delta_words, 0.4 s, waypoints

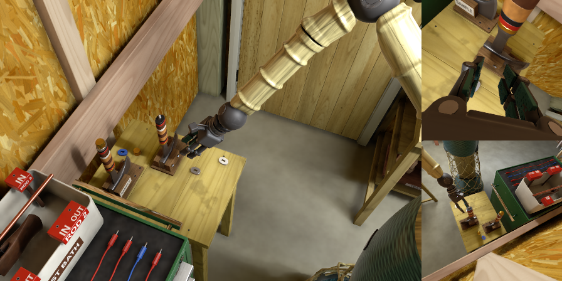R -69 1097 728, -59 80 5, 8 0 100, 39. Camera 1215, 0 82 57, 100 0 0

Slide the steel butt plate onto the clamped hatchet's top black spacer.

R right 12 down 74 near 25 cw 21 tipleft 1
